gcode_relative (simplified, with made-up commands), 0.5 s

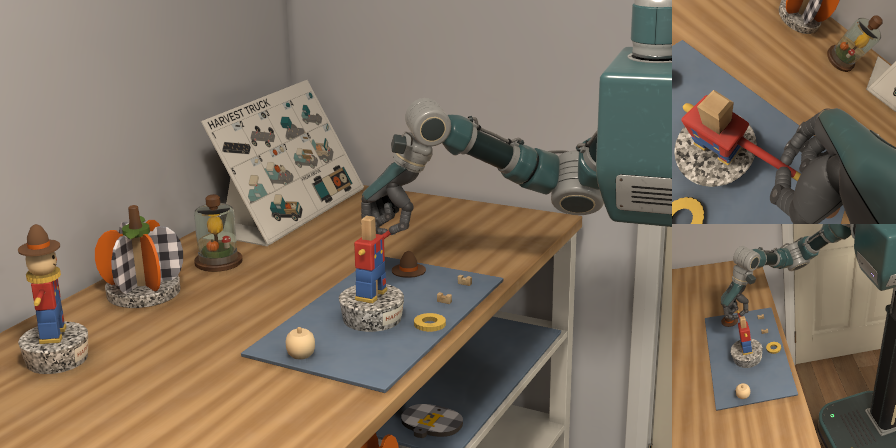R 517 -144 134, -22 18 -96, 98 -1 -22, 0, tips 18 37 105, 19 54 107, 6 45 63, -10 44 55, -22 42 50. Base. Camera -116 1485 816, 39 -85 -35, -92 -40 -5

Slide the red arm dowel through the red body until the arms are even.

G91 G1 X7.0 Y0.7 Z4.0 A-4.9 B-41.8 C1.0 S0.0
